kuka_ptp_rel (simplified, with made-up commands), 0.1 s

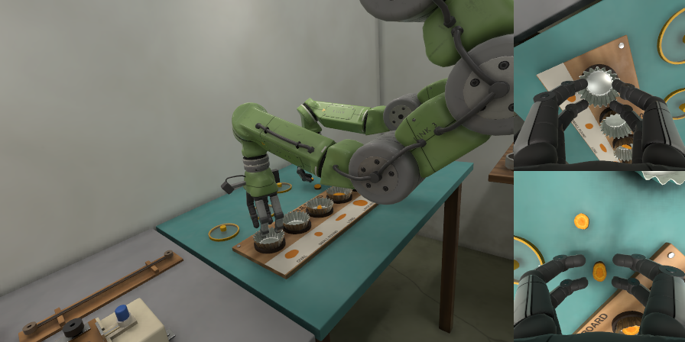R joints -4 6 46 47 136 120 -76, 568 -175 25, 3 -5 -100, -78 -63 0, 34, tips 19 -25 131, 18 25 131, -18 25 131, -18 -25 131. L joints 3 -34 71 72 126 140 -80, 420 217 68, 0 0 -100, 92 -38 0, 34, tips 19 26 147, 18 -25 147, -18 -25 147, -18 25 146. Torso joints 700. Base. Camera -82 623 413, 74 -60 -30, -66 -74 -15

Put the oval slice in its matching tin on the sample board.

R: PTP_REL {A1 0.02, A2 0.25, A3 -0.96, A4 -0.12, A5 0.68, A6 -1.25, A7 0.70}
L: PTP_REL {A1 0.00, A2 -0.05, A3 0.02, A4 0.05, A5 -0.01, A6 0.01, A7 0.00}
L: GRIP(34.8)
